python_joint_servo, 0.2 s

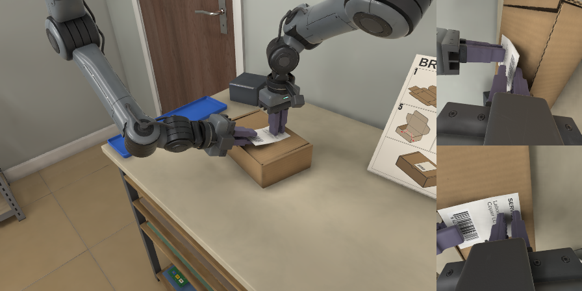R joints 45 3 -84 61 -63 -37 59, 399 41 89, 1 6 -100, 97 -25 0, 12. L joints 3 25 -92 79 64 -12 -54, 316 66 95, 89 -25 -38, -36 11 -93, 12. Torso joints 618. Base. Camera -199 -417 560, 53 63 -57, 72 -68 -8
right.servo_j([0.793, 0.047, -1.467, 1.057, -1.092, -0.649, 1.032])
right.gripper.move(0.012)
left.servo_j([0.061, 0.435, -1.607, 1.386, 1.123, -0.214, -0.950])
left.gripper.move(0.012)
torso.move(0.618)
base.move(0.000, 0.000, 0.000)

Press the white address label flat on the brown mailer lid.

right.servo_j([0.788, 0.049, -1.472, 1.051, -1.072, -0.643, 1.018])
left.servo_j([0.056, 0.454, -1.643, 1.421, 1.164, -0.222, -0.965])
